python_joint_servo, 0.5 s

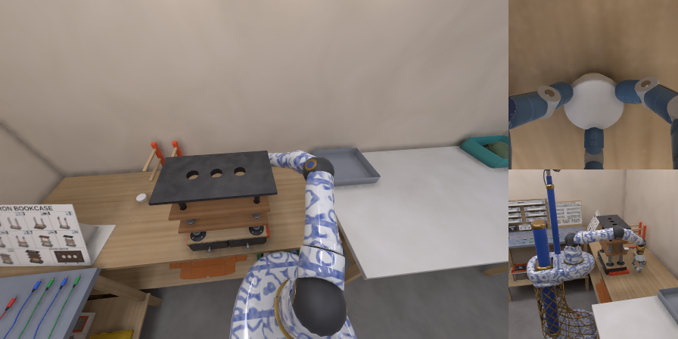R joints 22 74 47 73 -57 55 72, 629 42 799, 2 2 -100, 79 -61 0, 42, tips 0 -28 145, 25 14 146, -25 15 146. Torso joints 581. Base. Head -6 46. Camera 21 143 1607, 69 -7 -72, -10 -100 0
arm.servo_j([0.388, 1.292, 0.827, 1.282, -0.996, 0.965, 1.263])
arm.gripper.move(0.042)
arm.move_thumb(0.000, -0.028, 0.145)
arm.move_index(0.025, 0.014, 0.146)
arm.move_middle(-0.025, 0.015, 0.146)
torso.move(0.581)
base.move(0.000, 0.000, 0.000)
head.move(-0.100, 0.797)

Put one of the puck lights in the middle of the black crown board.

arm.servo_j([0.386, 1.185, 0.851, 1.290, -0.918, 1.068, 1.266])
arm.gripper.move(0.024)
arm.move_thumb(0.000, 0.003, 0.129)
arm.move_index(-0.012, -0.006, 0.120)
arm.move_middle(0.014, -0.009, 0.117)
